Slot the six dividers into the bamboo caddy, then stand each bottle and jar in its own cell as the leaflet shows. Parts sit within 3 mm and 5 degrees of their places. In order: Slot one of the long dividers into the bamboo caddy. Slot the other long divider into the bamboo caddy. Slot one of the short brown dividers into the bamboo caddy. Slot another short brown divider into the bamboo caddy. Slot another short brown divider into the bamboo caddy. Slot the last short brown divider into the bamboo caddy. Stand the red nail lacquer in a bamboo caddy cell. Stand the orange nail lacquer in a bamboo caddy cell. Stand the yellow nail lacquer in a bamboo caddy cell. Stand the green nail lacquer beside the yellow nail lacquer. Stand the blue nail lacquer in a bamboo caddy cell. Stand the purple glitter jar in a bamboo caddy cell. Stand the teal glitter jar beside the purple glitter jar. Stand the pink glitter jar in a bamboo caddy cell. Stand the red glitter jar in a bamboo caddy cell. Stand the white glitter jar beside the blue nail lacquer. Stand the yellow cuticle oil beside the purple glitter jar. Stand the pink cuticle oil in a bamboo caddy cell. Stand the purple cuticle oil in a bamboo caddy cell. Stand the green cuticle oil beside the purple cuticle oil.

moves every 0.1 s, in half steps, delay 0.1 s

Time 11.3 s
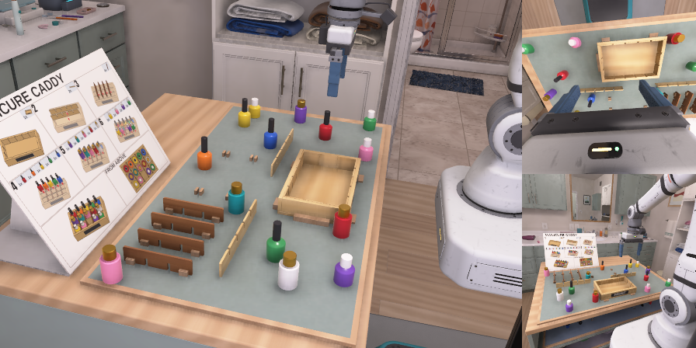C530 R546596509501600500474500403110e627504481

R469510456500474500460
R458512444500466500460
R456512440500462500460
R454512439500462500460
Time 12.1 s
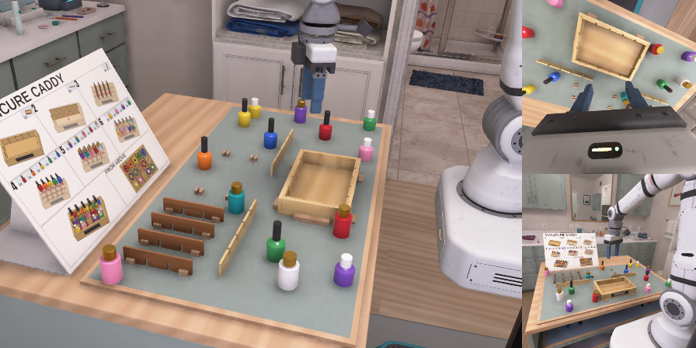C530 R530600487501600501520500402055e616505481

R455514437500462500500
R454514439500462500500
R454512439499462502500
R455512437499462502500
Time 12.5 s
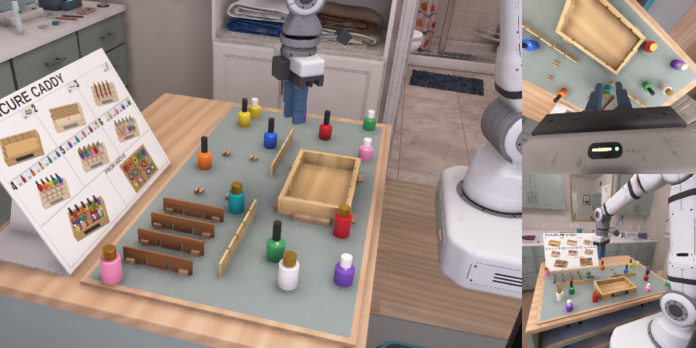C530 R521602474501600501546501411024e607507478

R455512437499462502500
R455516437500464500500
R454518439500464500500
R456522440499462502500
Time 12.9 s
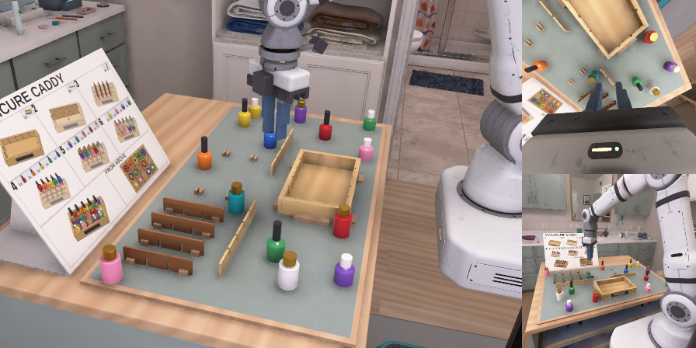C530 R511605461501600501568500426024e597511474

R458526441497462501500
R459534442499462502500
R459540446500462500500
R466550454500462500500
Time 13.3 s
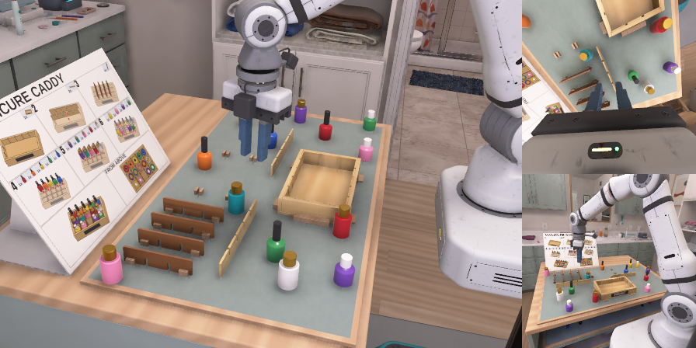C530 R502611449500600501585500448024e587516469

R472560462499464502500
R482576473499470502500
R488586485499478502500
R496582492
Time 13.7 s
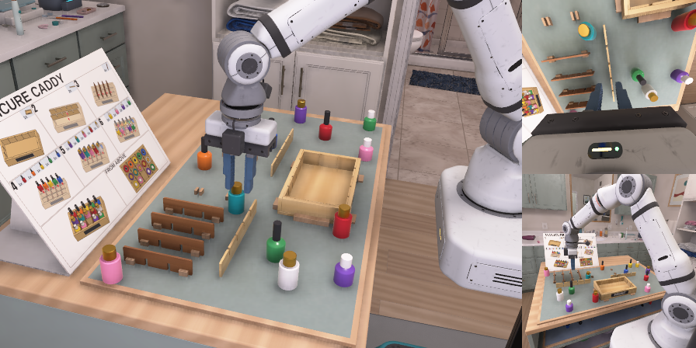C530 R497624442500600500595500469024e578522464

R499568497
R501540498500500500500
R500516500
hold
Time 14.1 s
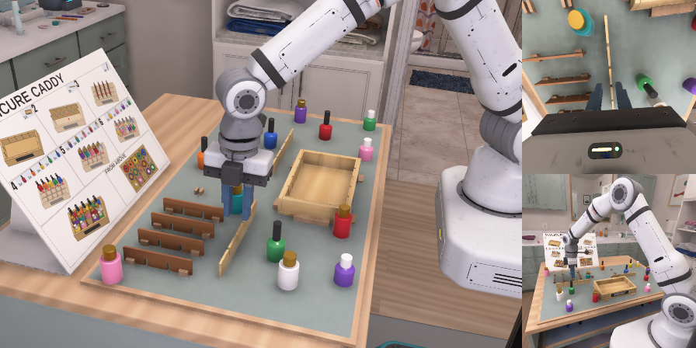C530 R497635442500600500596500472024e572526462

hold
R507504507
R511512512501500498500
R511528509
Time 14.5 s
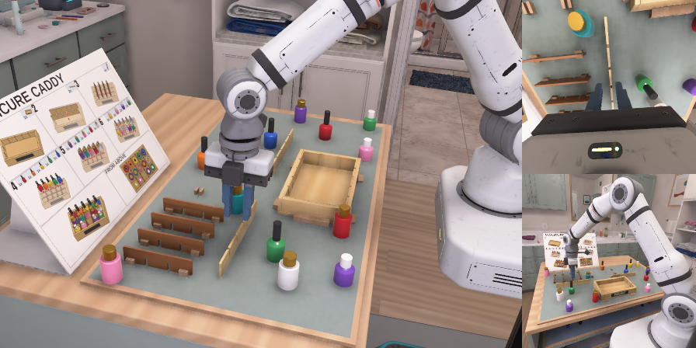C530 R497636442500600500596500472024e572526463

R505542503
R500548500
R500542500500500500489
R500534500
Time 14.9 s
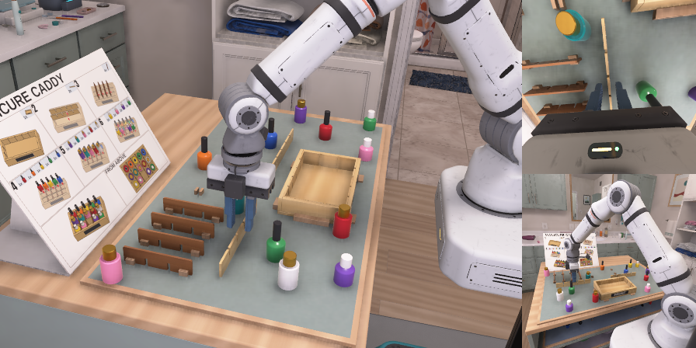C530 R498643443501600501596499472024e570528462

R500524500
R500514500
hold
hold
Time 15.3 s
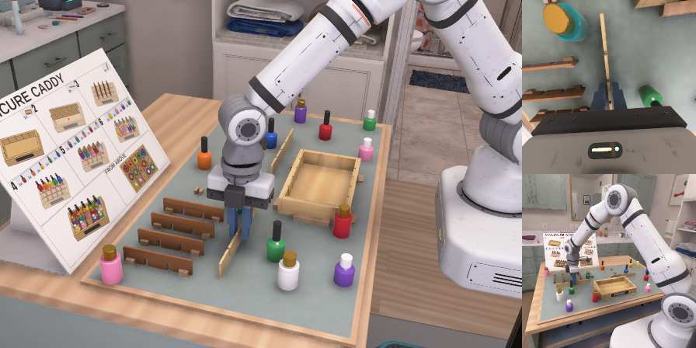C530 R498647443501600501596499472013e567531462

R500502500500500500487
hold
hold
hold
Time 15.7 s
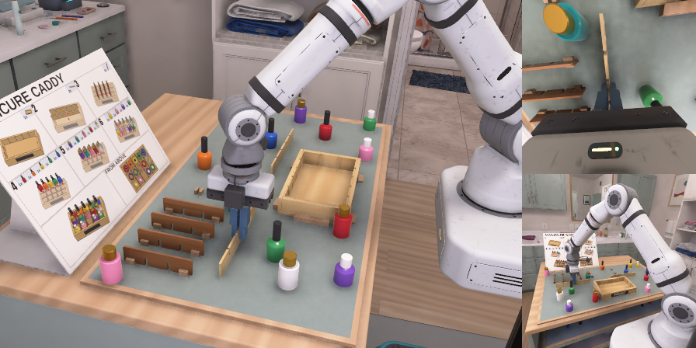C530 R498647443501600501596499472003e567531462

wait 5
R500504500
hold
hold
R503472502
R508442510
R525422531
